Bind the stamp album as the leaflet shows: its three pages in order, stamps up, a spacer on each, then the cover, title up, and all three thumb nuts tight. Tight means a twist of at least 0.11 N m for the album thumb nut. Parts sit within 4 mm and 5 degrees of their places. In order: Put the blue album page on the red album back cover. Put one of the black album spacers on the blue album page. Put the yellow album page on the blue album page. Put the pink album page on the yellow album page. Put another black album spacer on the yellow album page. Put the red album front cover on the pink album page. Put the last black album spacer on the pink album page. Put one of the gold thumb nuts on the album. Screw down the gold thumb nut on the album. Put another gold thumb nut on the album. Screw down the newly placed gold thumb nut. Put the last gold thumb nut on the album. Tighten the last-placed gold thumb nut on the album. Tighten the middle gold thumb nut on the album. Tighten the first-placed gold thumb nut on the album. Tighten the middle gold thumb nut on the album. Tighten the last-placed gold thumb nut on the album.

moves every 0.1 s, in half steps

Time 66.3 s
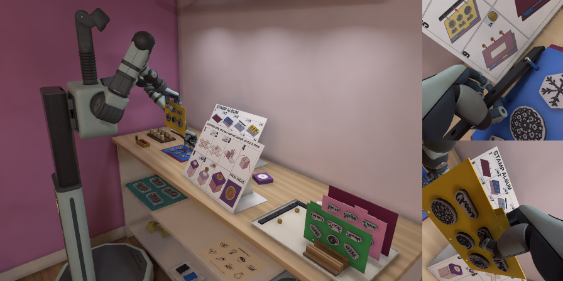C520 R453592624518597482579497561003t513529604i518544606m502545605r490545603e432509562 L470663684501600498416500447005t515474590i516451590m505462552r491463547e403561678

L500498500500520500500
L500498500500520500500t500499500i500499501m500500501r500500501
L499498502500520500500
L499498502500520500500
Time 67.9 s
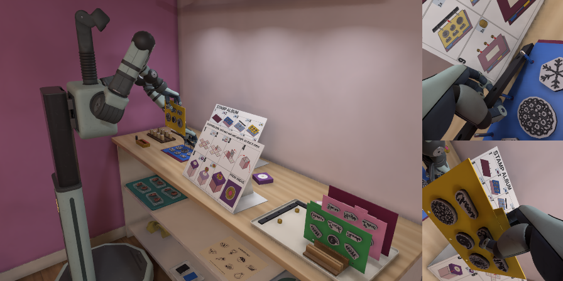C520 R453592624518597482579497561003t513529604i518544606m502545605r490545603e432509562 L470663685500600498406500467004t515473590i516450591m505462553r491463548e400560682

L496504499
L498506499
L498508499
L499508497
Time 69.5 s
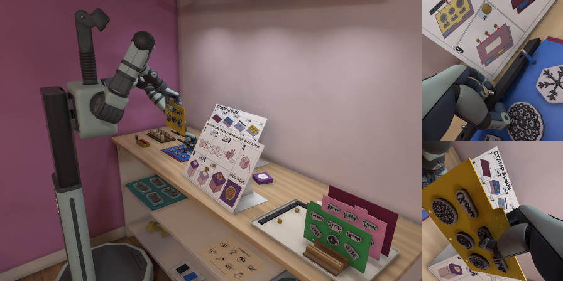C520 R453592624518597482579497561003t513529604i518544606m502545605r489544603e432509562 L469667684500600499417499444017t514482590i514440592m505464561r491466555e403564678

L498502493504464501500
L496502494502468501500m500500501
L498500495502474501500
L498500495502482501500
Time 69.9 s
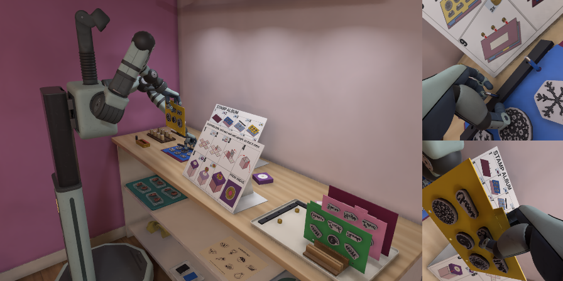C520 R453592624518597482579497561003t513529604i518544606m502545605r489544603e432509562 L469667683499600500431500428017t514482590i514440592m505464562r491466555e406567674

L497500497
L498498499500496500500
hold
hold
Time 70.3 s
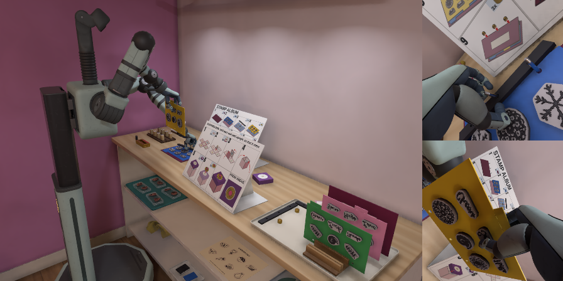C520 R453592624518597482579497561003t513529604i518544606m502545605r489544603e432509562 L469667683499600500433500425017t514482590i514440592m505464562r491466555e407568672

L498502499497500503500
L498502499495498509500
L500504500491498512500
L500504500491496512500
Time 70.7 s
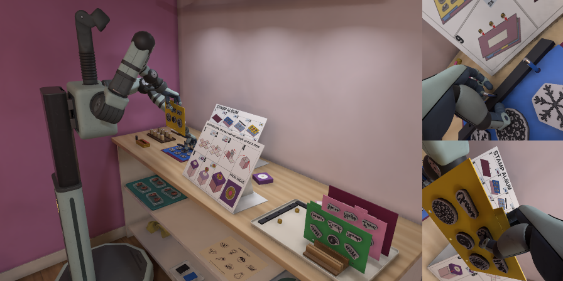C520 R453592624518597482579497561003t513529604i518544606m502545605r489544603e432509562 L469668683493600496435492425017t514482590i514440592m505464562r491466555e407569672

L497506501491496514500
L497504501491496514500
L498502499491496512500
Rt502531484i498476487m502493497r501495498 L499502497493496508500
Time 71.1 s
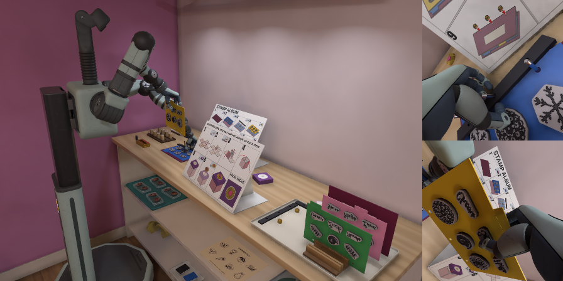C520 R453592624518597482579497561003t513529604i518544606m502545605r489544603e432509562 L469669683484598489438482424017t514482590i514440592m505464562r491466555e408572670

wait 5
L496500500t501500501
hold
hold
Lt500500501
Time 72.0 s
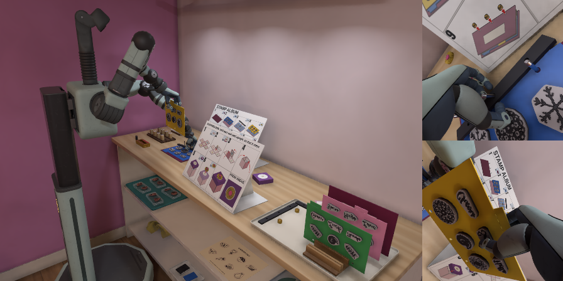C520 R453592624518597482579497561003t513529604i517544606m504545605r489544603e432509562 L469669683483598488439480424017t514481591i514440592m505464562r491466555e408572670

hold
Lt500498500i500502500
Lt500495500i500505500
hold
Li500505500
Lt500498500i501505500
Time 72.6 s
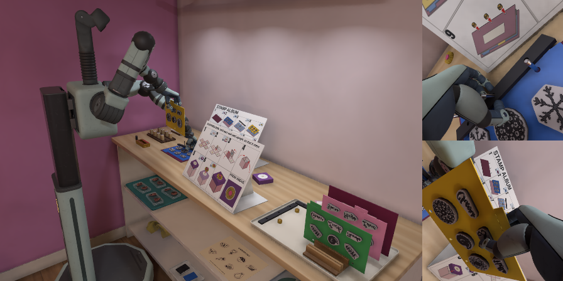C520 R453592624518597482579497561003t513529604i517544606m504545605r489544603e432509562 L469669683483598488439480424011t514477590i514444592m505464562r491466555e408573670

Lt500502500i500501500
Lt500499499i501504498m500500499
Lt500494497i501507496m500500497r500500498
Lt501491497i502510495
Lt501492497m500500497r500500498
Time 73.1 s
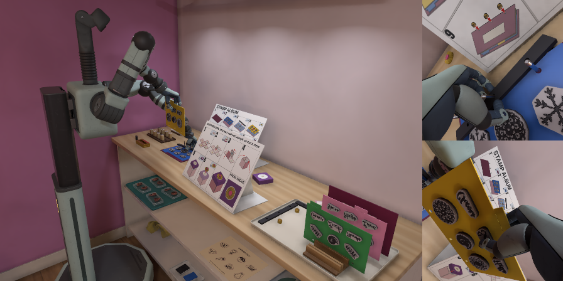C520 R453592624518597482579497561003t513529604i517544606m504545605r489544603e432509562 L469670683483598488439480424009t514477590i515446591m505464559r491466553e408573670

Lt501490496i502511495m500500497r500500498
Lr500500498
Lm500500497r500500498
L498496499503500497500r500500498
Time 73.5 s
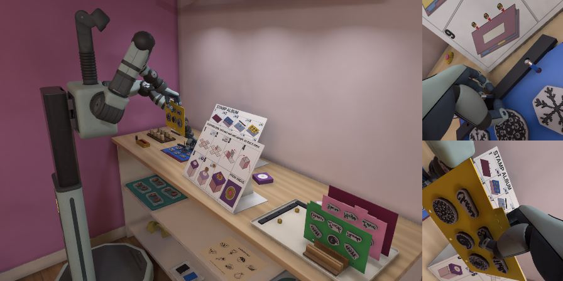C520 R453592624518597482579497561003t513529604i517544606m504545605r489544603e432509562 L469670683484598489439481424009t514476590i515446591m505463556r491466551e408572670

L498494499507500492500m500500498r500500498
L496492499509500488500m500500498r500499498
L496492499509500486500t501491497i501510496r500499498
L496492499509500486500t501494499i501507498m500499498r500499498
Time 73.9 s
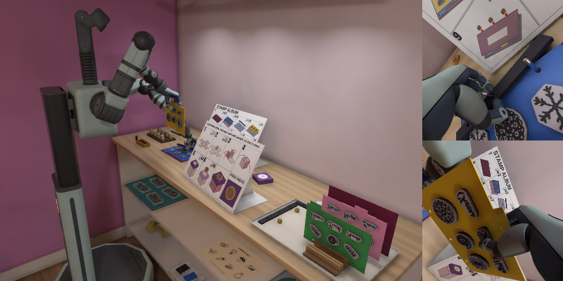C520 R453592624518597482579497561003t513529604i517544606m504545605r489544603e432509562 L469669683492600495437491423007t515475590i515448591m505463554r491465548e408570671

L496492499511502487500t500497500i501505499
L498488499509502488500t500497499i501505498r500499499
L498484499505500491500
L498480499
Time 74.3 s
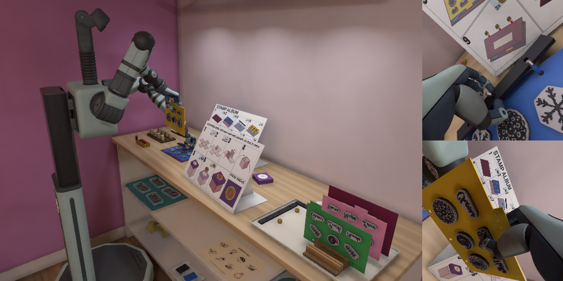C520 R453592624518597482579497561003t513529604i517544606m504545605r489544603e432509562 L469666683499600500436500423008t515476591i515448592m505462553r491464547e407568672

L496480499
L496484499
hold
L498498499
hold
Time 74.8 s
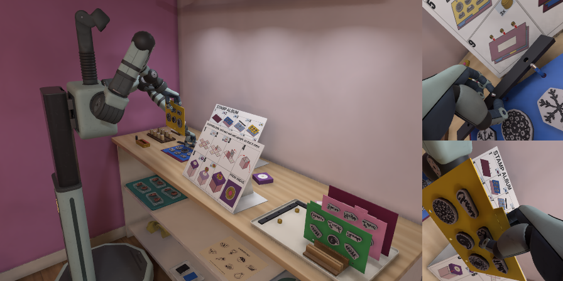C520 R453592624518597482579497561003t513529604i517544606m504545605r489544603e432509562 L469664683499600500437500423008t515476591i515448592m505462553r491464547e407566672

L498498499
L498488499503500497500
L498476499506500496500
L498472499507502494500
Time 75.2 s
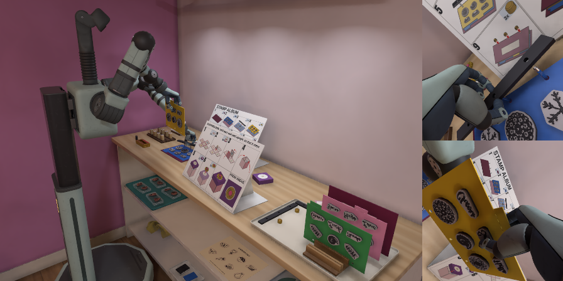C520 R453592624518597482579497561003t513529604i517544606m504545605r489544603e432509562 L469661683501600503436503423008t515476591i515448592m505462553r491464547e407564672

L499478497506506496500
L498486499503512497500
L500494500501518498500
L497500501500522500500
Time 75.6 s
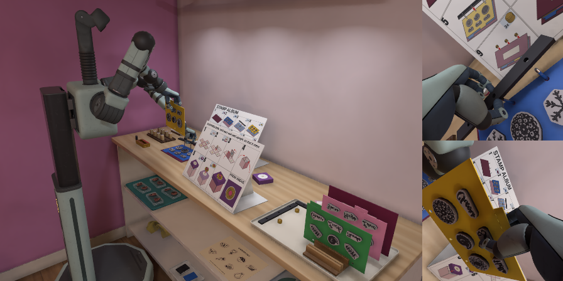C520 R453592624518597482579497561003t513529604i517544606m504545605r489544603e432509562 L470659683503600504429505430008t515476591i515448592m505462553r491464547e406561673

L497500501500524500500
L498498499500522500500
L498498499500516500500
L498498499500508500500
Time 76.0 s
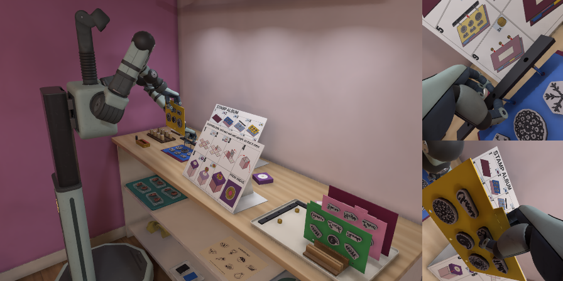C520 R453592624518597482579497561003t513529604i517544606m504545605r489544603e432509562 L470659683504600504420505440008t515476591i515448592m505462553r491464547e404559676

hold
hold
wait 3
L499498497
hold
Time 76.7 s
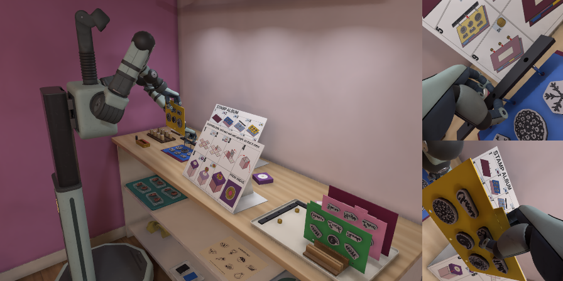C520 R453592624518597482579497561003t513529604i517544606m504545605r489544603e432509562 L470659683504600504420505440008t515476591i515448592m505462553r491464547e404559676

hold
hold
L496504499
L494510498
L496512499500498500500
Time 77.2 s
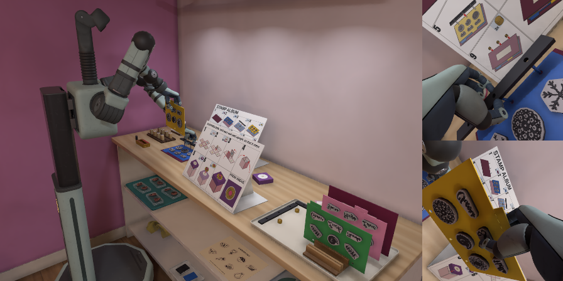C520 R453592624518597482579497561003t513529604i517544606m504545605r489544603e432509562 L469661683504600504420505440008t515476591i515448592m505462553r491464547e404560676

L498510499
L498510499
L498508499
L498504499
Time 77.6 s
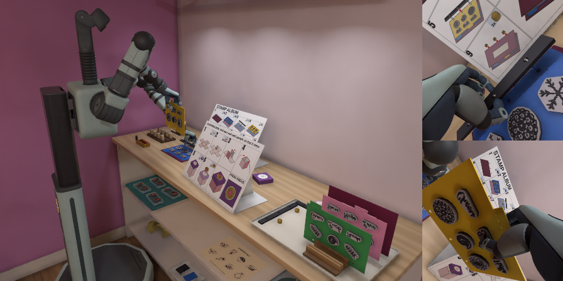C520 R453592624518597482579497561003t513529604i517544606m504545605r489544603e432509562 L469663683504600504421505439008t515476591i515448592m505462553r491464547e404562676

hold
hold
L496512499
L496524499
